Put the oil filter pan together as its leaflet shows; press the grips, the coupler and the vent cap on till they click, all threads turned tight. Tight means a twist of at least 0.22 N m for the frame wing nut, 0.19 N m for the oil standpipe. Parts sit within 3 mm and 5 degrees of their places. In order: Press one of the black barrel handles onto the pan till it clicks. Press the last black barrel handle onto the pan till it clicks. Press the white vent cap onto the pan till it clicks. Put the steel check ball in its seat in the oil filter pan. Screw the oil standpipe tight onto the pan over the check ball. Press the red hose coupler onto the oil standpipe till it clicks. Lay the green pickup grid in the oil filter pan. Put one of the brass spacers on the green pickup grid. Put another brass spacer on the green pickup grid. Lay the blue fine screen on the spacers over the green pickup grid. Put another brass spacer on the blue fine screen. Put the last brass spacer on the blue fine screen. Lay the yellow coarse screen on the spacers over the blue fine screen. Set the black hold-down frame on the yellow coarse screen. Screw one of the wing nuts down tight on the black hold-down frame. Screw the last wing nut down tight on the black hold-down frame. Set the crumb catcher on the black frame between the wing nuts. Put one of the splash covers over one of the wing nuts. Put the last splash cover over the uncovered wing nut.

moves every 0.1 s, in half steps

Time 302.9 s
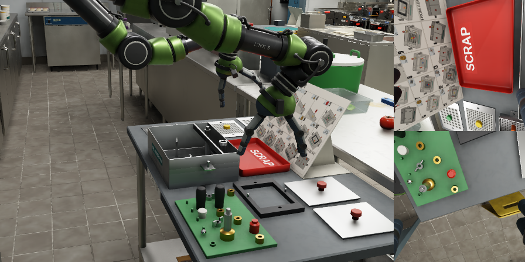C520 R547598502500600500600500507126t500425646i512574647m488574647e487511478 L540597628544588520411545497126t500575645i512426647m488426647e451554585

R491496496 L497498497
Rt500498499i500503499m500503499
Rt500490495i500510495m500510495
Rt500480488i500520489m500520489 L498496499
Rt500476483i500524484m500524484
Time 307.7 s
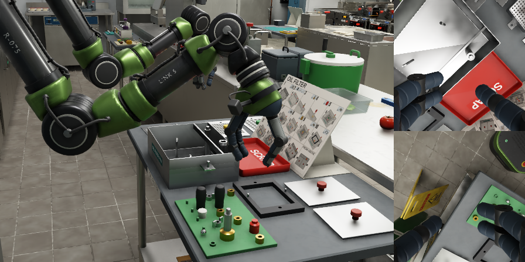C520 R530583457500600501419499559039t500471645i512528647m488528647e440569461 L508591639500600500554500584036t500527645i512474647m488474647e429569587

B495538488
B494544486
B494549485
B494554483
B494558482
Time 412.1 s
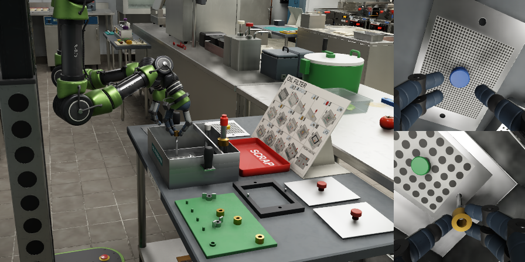C520 R484636637498600501410498544010t500486645i512515647m488512647e403602593 L466646702500600500578500563035t500526645i512474646m488475646e368602705

R498512499
R498514499
R498514501
R498512501
hold
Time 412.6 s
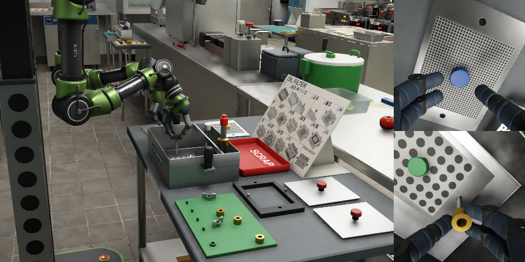C520 R484639637498600501410498544010t500486645i512515647m488512647e403602593 L466646702500600500578500563035t500526645i512474646m488475646e368602705

hold
R498500501
hold
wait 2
R498518501t500509497i500490496m500491496
R498538501
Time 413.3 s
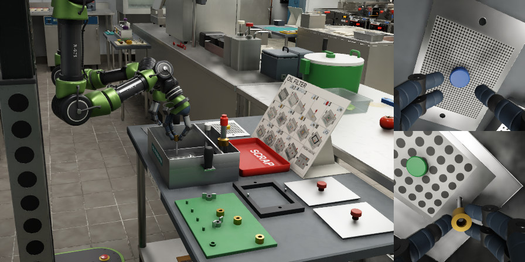C520 R484641637498600501410498544010t500485645i512514647m488512646e402602592 L466646702500600500578500563035t500526645i512474646m488475646e368602705

R498560501
R498568499
R498566499
R498556499t500508497i500493497m500495498
R498536501t500503499i500497499m500498499
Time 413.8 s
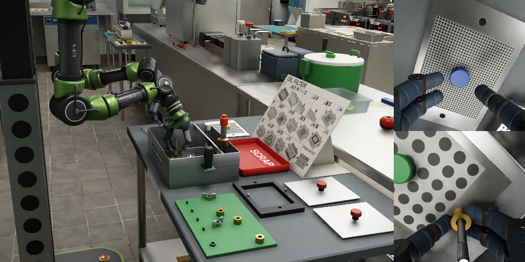C520 R484654637498600501410498544010t500485645i512514646m488511646e401601591 L466646702500600500578500563035t500526645i512474646m488475646e368602705

Rt500499500i500501500m500501500
Rt500498500i500502500m500502500
Rt500496500i500503500m500503500
Rt500495501i500504500m500504500
R498498499t500491501i500507500m500508500
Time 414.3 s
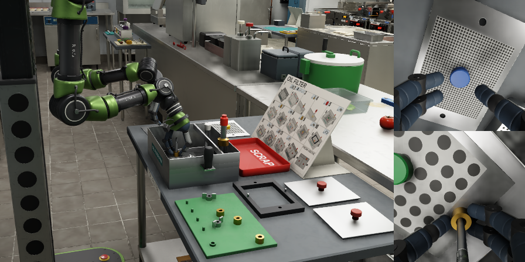C520 R484656637499600501410498544016t500483645i512518647m488515646e401601591 L466646702500600500578500563035t500526645i512474646m488475646e368602705

R498478499t500490501i500507500
R498452499t500491501i500503500
R499412498t500497500
R498386492t500502500i500499500 L498498499
R499390473500504500500
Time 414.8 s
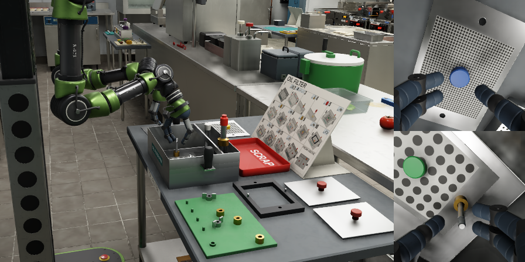C520 R484640636499600501410498544030t500475646i512523647m488522646e402601592 L466646702500600500578500563035t500526645i512474646m488475646e368602705

R501412448498508501500
R507438409498512501500
R513452375498516501500
R519460350498520501500
R523460343498520501500
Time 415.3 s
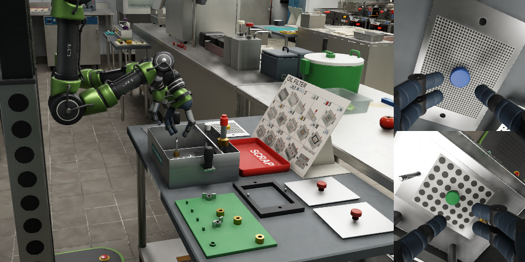C520 R487628613498600502415498553028t500477646i512522647m488522646e398601593 L466646702500600500578500563035t500526645i512474646m488475646e368602705

R528460340498522499500
R533460341498522499500
R540462343498522499500
R543468346498520499500
R545494356498520499500
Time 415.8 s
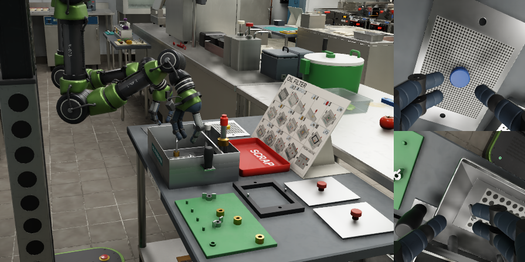C520 R495620583499600502424498565028t500477646i512522647m488522646e404602599 L466646702500600500578500563035t500526645i512474646m488475646e368602705

R547522362498518499500
R550552367496518499500
R554568368496520499500
R559578369498520499500
R563582370498520499500
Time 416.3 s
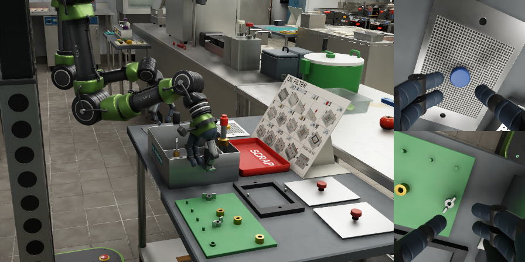C520 R507632551499600501435498576028t500477646i512522647m488522646e419602595 L466646702500600500578500563035t500526645i512474646m488475646e368602705

R564580374498518499500
R563576384498516499500
R551566410497514497500
R537552437497510497500
R520530466
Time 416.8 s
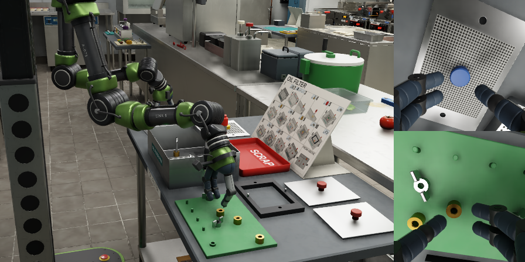C520 R519647530499600501443499582028t500477646i512522647m488522646e433598586 L466646701500600500578500563035t500526645i512474646m488475646e368602705

R509512487498502499500
hold
hold
hold
R501512502
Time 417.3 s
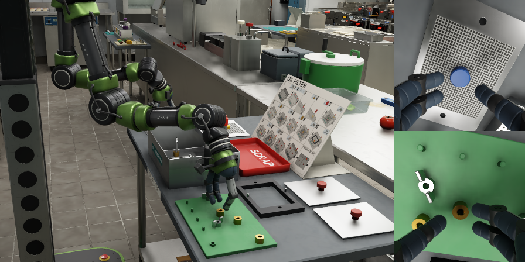C520 R520648529499600500444500583028t500477646i512522647m488522646e434598585 L466646702500600500578500563035t500526645i512474646m488475646e368602705

R502526501499500498500
R501536502
R500536500t500505500i500496500m500496500
R498526501i500495500
Rt500506500i500495500m500496500
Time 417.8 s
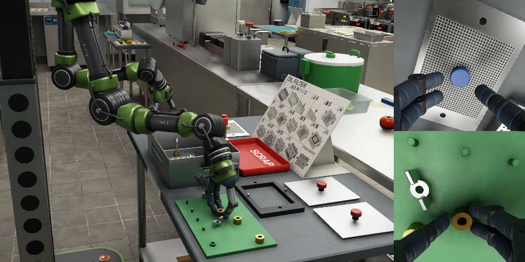C520 R520655529500600500444500583021t500481646i512519647m488519646e435598585 L466646701500600500578500563035t500526645i512474646m488475646e368602705

Rt500506500i500495500m500496500
Rt500506500i500495500m500496500
R497502503t500506500i500495500m500496500
Rt500501499i500499499m500496500
Rt500501499i500500499m500495500
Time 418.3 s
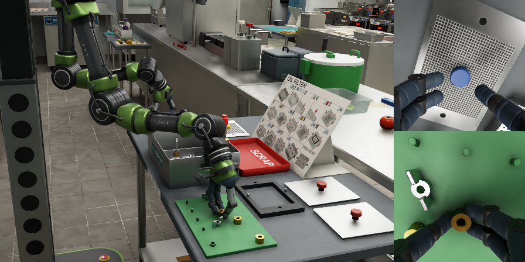C520 R521655529500600500444501583014t500484646i512516647m488514647e434598585 L466646702500600500578500563035t500526645i512474646m488475646e368602705

R495498503t500504499i500497499m500499500
R494480508t500509498i500494499m500498499
R488458516t500513495i500491497m500495497
R470438537t500511496i500491497m500493497
R450430563500498500500i500490497
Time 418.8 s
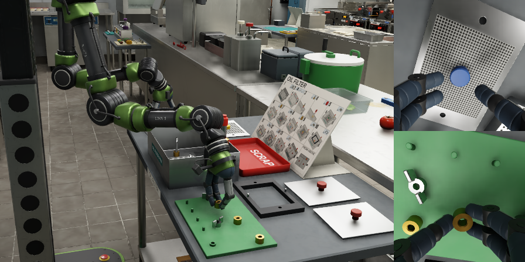C520 R519650531500600500444500583011t500487645i512515647m488514646e432599587 L466646701500600500578500563035t500526645i512474646m488475646e368602705

R433426592500496500500t500510496i500489496m500492497
R425426610501496502500m500491497
R429428624502496501500
R435430633502494501500
R447430636502494501500
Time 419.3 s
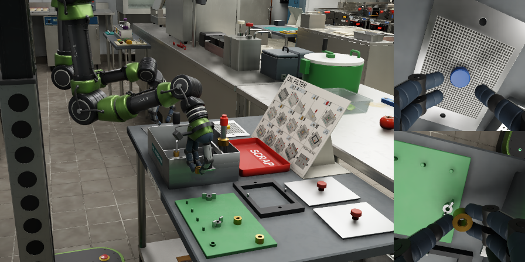C520 R504634554500600500441500581010t500487645i512515647m488514646e415602597 L466646702500600500578500563035t500526645i512474646m488475646e368602705

R456432640502494501500
R467450635503496503500
R478476630503496503500
R487514623502496501500
R493546617502496501500
